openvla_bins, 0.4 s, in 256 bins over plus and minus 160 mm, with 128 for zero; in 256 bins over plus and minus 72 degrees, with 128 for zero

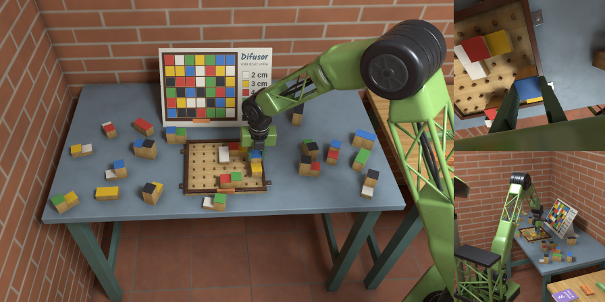R 100 27 1322, -1 66 75, 100 -3 4, 34. Base. Camera 1074, 1 -66 -75

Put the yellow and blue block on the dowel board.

128 132 133 128 128 128 0 128 128 128
